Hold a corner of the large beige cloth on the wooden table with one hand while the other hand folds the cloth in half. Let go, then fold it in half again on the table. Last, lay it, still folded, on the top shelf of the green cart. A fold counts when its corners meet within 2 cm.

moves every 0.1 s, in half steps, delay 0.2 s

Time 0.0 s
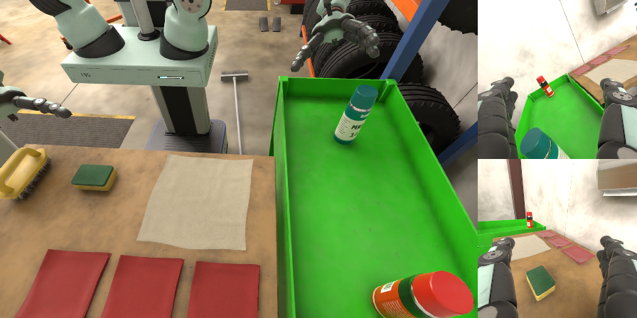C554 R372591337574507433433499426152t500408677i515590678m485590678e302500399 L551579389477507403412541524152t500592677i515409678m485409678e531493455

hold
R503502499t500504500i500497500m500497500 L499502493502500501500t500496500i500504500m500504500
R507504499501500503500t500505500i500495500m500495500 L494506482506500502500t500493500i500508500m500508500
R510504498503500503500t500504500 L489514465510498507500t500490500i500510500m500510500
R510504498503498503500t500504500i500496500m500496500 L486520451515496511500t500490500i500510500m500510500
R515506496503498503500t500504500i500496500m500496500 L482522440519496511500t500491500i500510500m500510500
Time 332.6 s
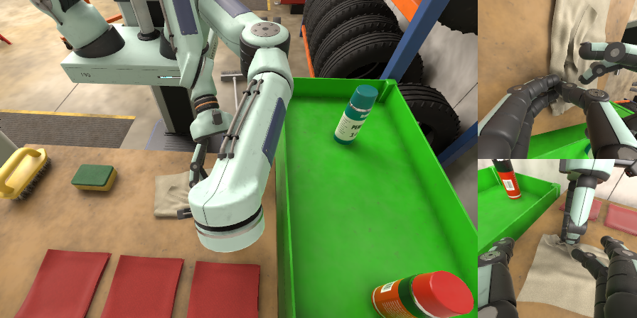C554 R485622325528558423406500465134t500408676i515591678m485538678e437526441 L482630310491590542481456588000t500506676i515495678m485493678e506564368

R502510490 L500508500t500477486
R502512490 L500506500
R499514491
R501514494 L500506500
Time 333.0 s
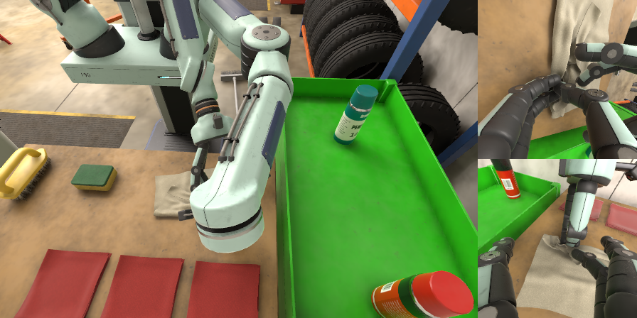C554 R486624323528558423406500465134t500408676i515591678m485538678e437528440 L482632310490590542481457588000t500504674i515497677m485496676e506566368

R502512496
R501514498
R500514500
R500514500
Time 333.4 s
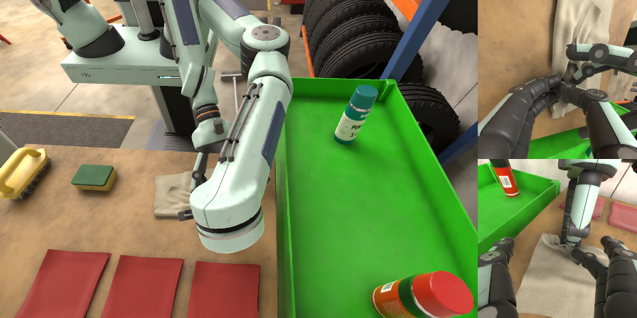C554 R486627322528558423406500465134t500408676i515591678m485538678e438531438 L482632310490590542481457588000t500504674i515498677m485496676e506566368

R500510500 L501506503
R498508499
R499504502
R498504506
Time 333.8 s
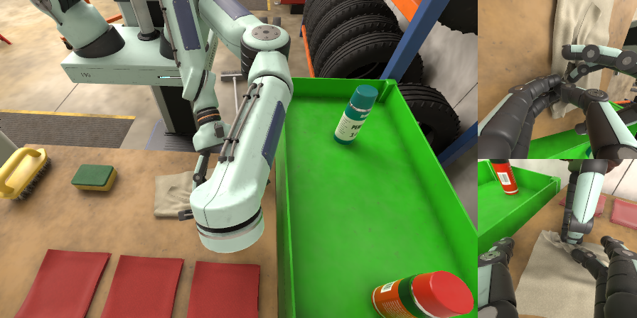C554 R486629322528558423406500465134t500408676i515591678m485538678e438533438 L482632310490590542481457588000t500504674i515498677m485496676e506566368

R498502510
R497502512 L500506500
R496502514
R496502514
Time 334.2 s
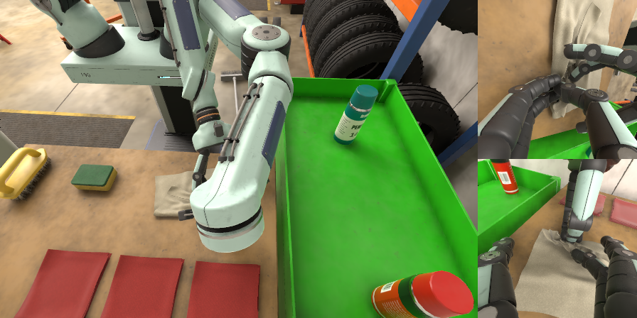C554 R486629323528557423406500465134t500408676i515591678m485538678e438532438 L482632310490590542481457588000t500504674i515498677m485496676e506566368

R496502514500500500500
R498502514
R498502514
R496502514
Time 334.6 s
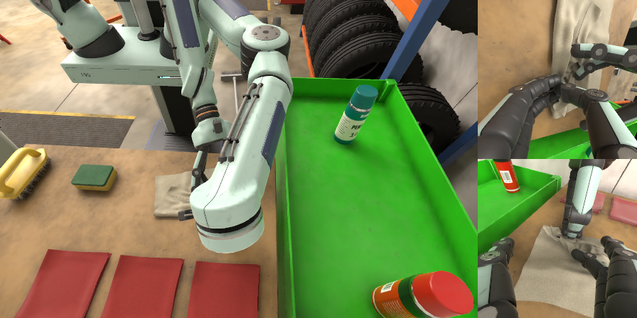C554 R485630326528557423406500465134t500408676i515591678m485538678e438531440 L482632310490590542481457588000t500504674i515498677m485496676e506566368

R495502511
R497502512
R496502514
R496502514
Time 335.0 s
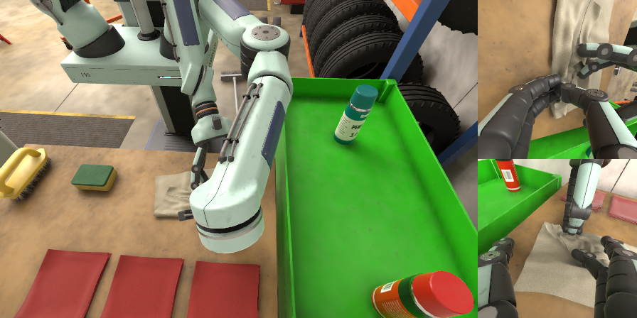C554 R484630329528557423406499465134t500408676i515591678m485538678e438530442 L482632310490590542481457588000t500504674i515498677m485496676e506566368

R497502512
R499502508
R499502506
R498502504
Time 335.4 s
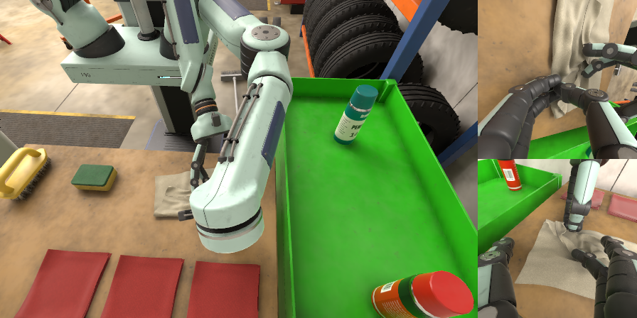C554 R484630331528557423406499465134t500408676i515591678m485539678e438529444 L482632310490590542481457588000t500504674i515498677m485496676e506566368

hold
hold
hold
hold
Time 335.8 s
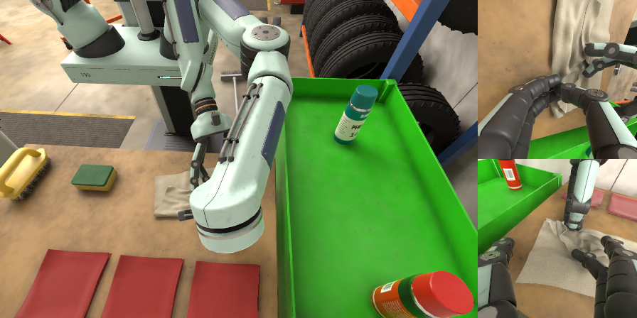C554 R483630332528557423406499465134t500408676i515591678m485538678e438528444 L482632310490590542481457588000t500504674i515498677m485496676e506566368

hold
hold
hold
hold
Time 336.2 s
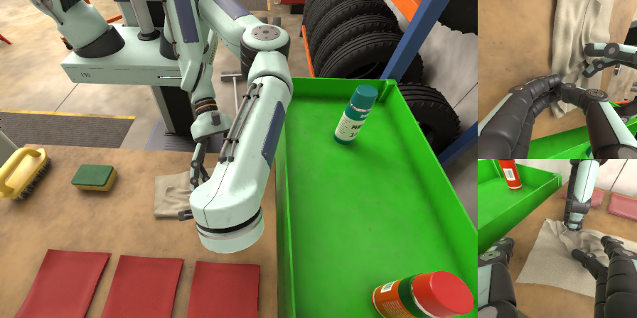C554 R483630332528557423406499465134t500408676i515591678m485538678e438528444 L482632310490590542481457588000t500504674i515498677m485496676e506566368

hold
hold
hold
hold
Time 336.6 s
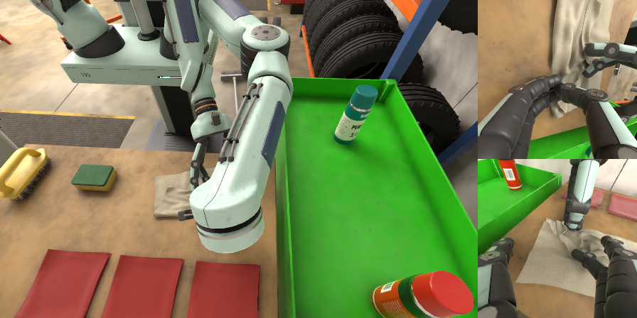C554 R483630332528557423406499465134t500408676i515591678m485538678e438528444 L482632310490590542481457588000t500504674i515498677m485496676e506566368

hold
hold
hold
hold
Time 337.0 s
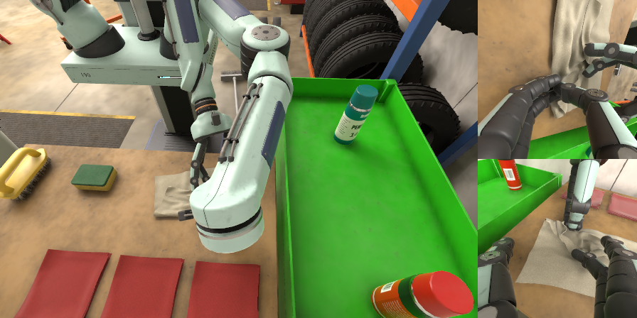C554 R483630332528557423406499465134t500408676i515591678m485538678e438528444 L482632310490590542481457588000t500504674i515498677m485496676e506566368

hold
hold
hold
hold
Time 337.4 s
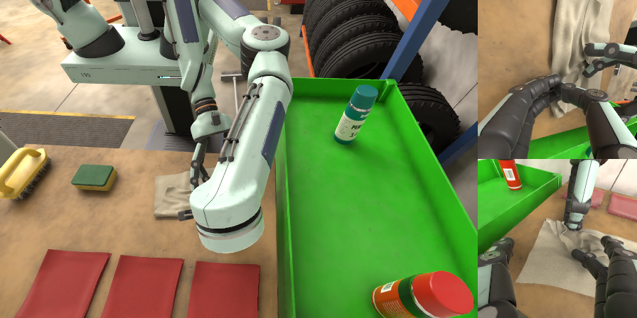C554 R483630332528557423406499465134t500408676i515591678m485538678e438528444 L482632310490590542481457588000t500504674i515498677m485496676e506566368

hold
hold
hold
hold
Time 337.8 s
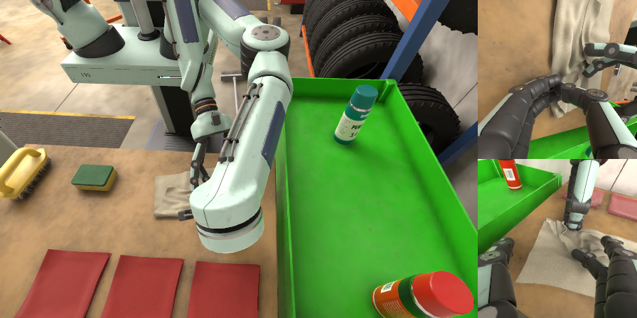C554 R483630332528557423406499465134t500408676i515591678m485538678e438528444 L482632310490590542481457588000t500504674i515498677m485496676e506566368

hold
hold
hold
hold
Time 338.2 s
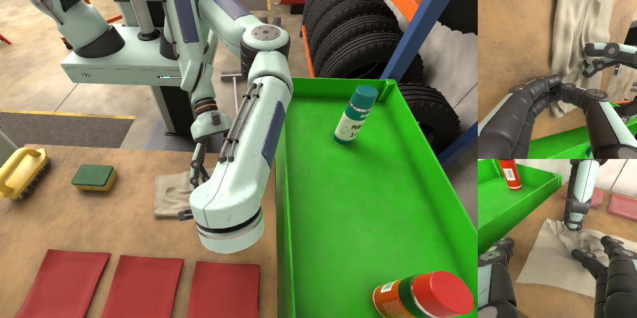C554 R483630332528557423406499465134t500408676i515591678m485538678e438528444 L482632310490590542481457588000t500504674i515498677m485496676e506566368

hold
hold
hold
hold
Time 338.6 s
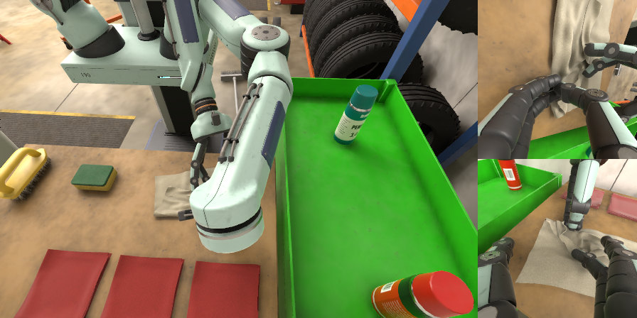C554 R483630332528557423406499465134t500408676i515591678m485538678e438528444 L482632310490590542481457588000t500504674i515498677m485496676e506566368

hold
Re493490486
hold
R500502500
